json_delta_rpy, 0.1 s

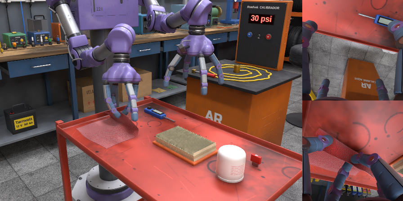R 672 -245 881, 22 -15 -96, 97 -6 23, 167, tips 0 -72 179, 7 0 177, 0 114 177, -12 0 180. L 736 39 970, 0 0 -100, -38 -92 0, 195, tips 0 110 179, 110 0 179, 0 -110 179, -110 0 179. Camera 1544 -686 1287, -79 51 -35, 55 84 0

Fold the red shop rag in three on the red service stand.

{"right": {"position": {"x": -0.4, "y": -1.3, "z": -1.0}, "rotation": {"roll": 2.2, "pitch": 0.3, "yaw": 2.9}, "grip": 0.86}, "left": {"position": {"x": 0.0, "y": 0.1, "z": 0.0}}}
